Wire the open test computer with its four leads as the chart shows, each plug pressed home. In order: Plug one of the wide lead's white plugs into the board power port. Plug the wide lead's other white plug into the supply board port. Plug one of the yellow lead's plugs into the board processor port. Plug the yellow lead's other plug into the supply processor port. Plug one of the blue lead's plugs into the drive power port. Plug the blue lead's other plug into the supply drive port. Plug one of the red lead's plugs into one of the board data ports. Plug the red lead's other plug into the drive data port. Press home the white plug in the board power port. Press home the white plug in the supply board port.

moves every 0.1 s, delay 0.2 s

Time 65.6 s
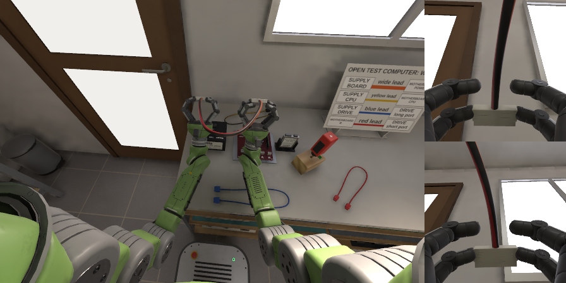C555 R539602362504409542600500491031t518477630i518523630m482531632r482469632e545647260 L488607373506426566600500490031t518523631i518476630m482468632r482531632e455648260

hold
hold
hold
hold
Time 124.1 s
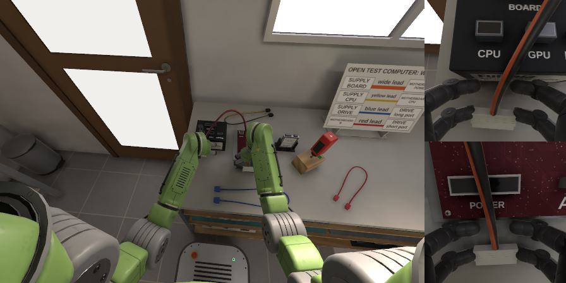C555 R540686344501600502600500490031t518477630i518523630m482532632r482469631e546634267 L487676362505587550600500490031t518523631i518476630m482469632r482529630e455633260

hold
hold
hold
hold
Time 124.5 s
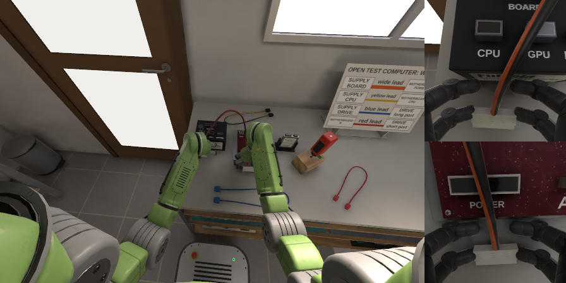C555 R540686344501600502600500491031t518477630i518523630m482532632r482469631e546634267 L487676362505587550600500490031t518523631i518476630m482469632r482530631e455633260

hold
hold
Lr500466482
hold
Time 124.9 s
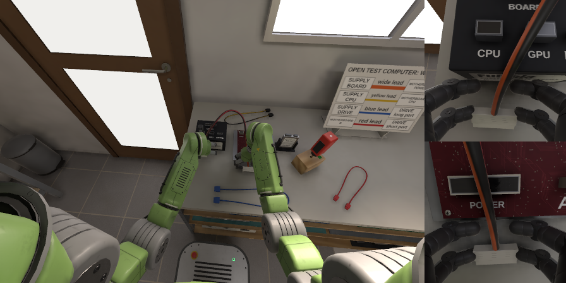C555 R540686344501600502600500491031t518477630i518523630m482532632r482469631e546634267 L487676362505587550600500490031t518523631i518476630m482469632r482531631e455634260

hold
hold
hold
hold
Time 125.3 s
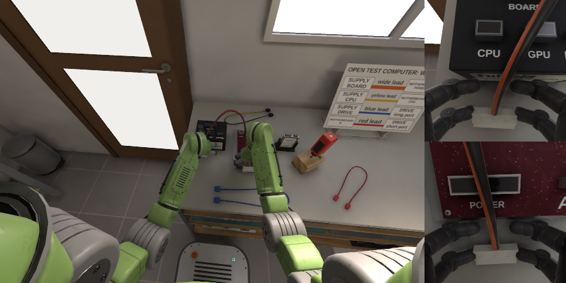C555 R540686344501600502600500491031t518477630i518523630m482532632r482469631e546634267 L487676362505587550600500490031t518523631i518476630m482468632r482531631e455634260

hold
hold
hold
hold
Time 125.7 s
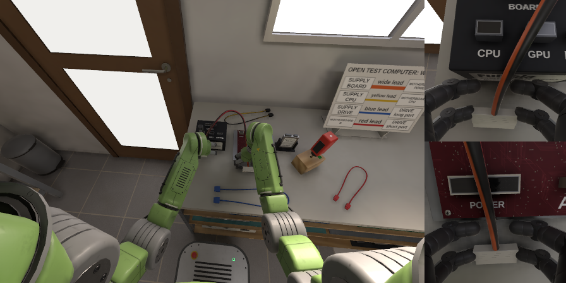C555 R540686344501600502600500491031t518477630i518523630m482532632r482469631e546634267 L487676362505587550600500490031t518523631i518476630m482468632r482531631e455634260

hold
hold
hold
hold
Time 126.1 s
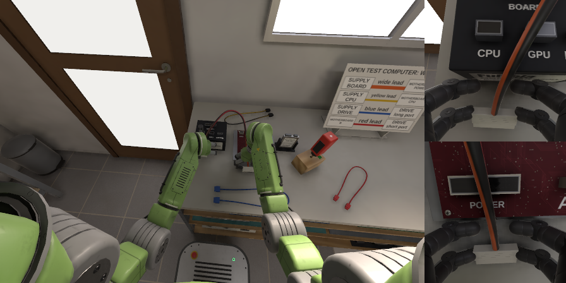C555 R540686344501600502600500491031t518477630i518523630m482532632r482469631e546634267 L487676362505587550600500490031t518523631i518476630m482468632r482531631e455634260

hold
hold
hold
hold
hold
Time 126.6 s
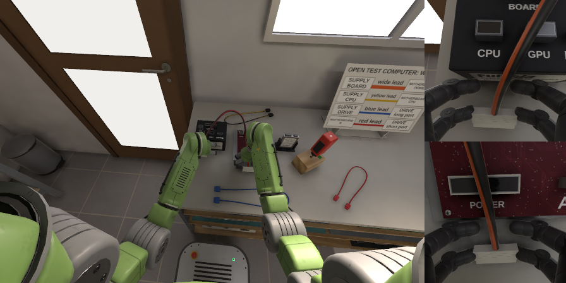C555 R540686344501600502600500491031t518477630i518523630m482532632r482469631e546634267 L487676362505587550600500490031t518523631i518476630m482468632r482531631e455634260

hold
hold
hold
hold
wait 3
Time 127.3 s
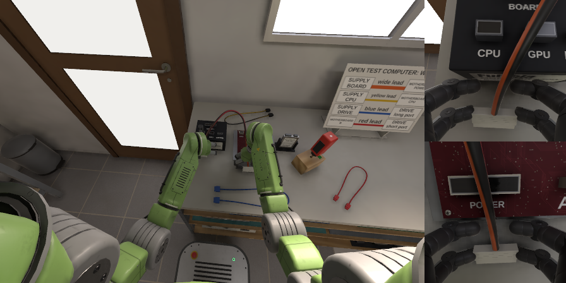C555 R540686344501600502600500491031t518477630i518523630m482532632r482469631e546634267 L487676362505587550600500490031t518523631i518476630m482468632r482531631e455634260

hold
hold
hold
hold
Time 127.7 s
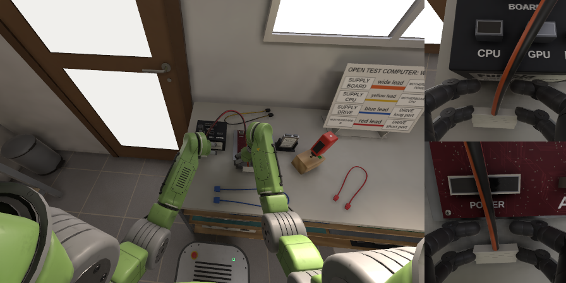C555 R540686344501600502600500491031t518477630i518523630m482532632r482469631e546634267 L487676362505587550600500490031t518523631i518476630m482468632r482531631e455634260

hold
hold
hold
hold
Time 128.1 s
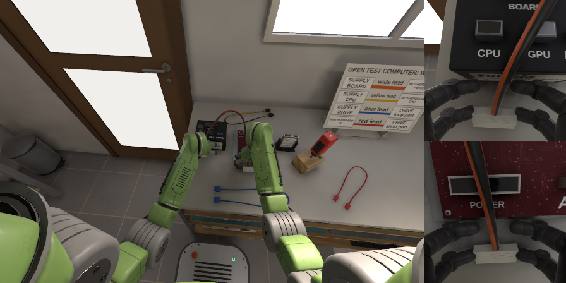C555 R540686344501600502600500490031t518477630i518523630m482532632r482469631e546634267 L487676362505587550600500490031t518523631i518476630m482468632r482531631e455634260

hold
hold
hold
hold
hold
